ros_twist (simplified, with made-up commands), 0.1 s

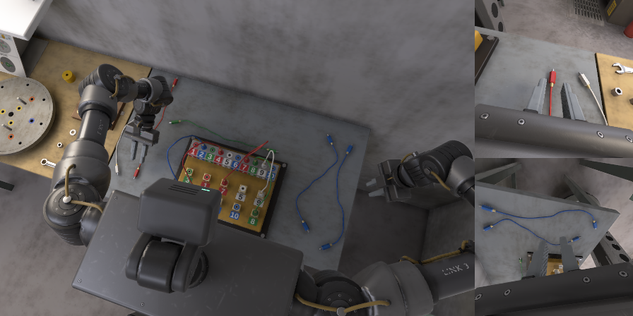R 412 -380 198, -13 28 -95, -91 -42 0, 21. L 313 408 55, -80 4 -60, 5 100 0, 26. Base. Camera 83 -101 1238, 27 13 -95, 31 -95 -4

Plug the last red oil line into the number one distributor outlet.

right_twist: {linear: {x: 0.000, y: 0.000, z: 0.000}, angular: {x: 0.00, y: 0.00, z: 0.00}}
right_gripper: {position: 0.021}
left_twist: {linear: {x: -0.089, y: 0.003, z: -0.044}, angular: {x: 0.01, y: 0.00, z: 0.05}}
left_gripper: {position: 0.026}
cmd_vel: {linear: {x: 0.000, y: 0.000}, angular: {z: 0.00}}
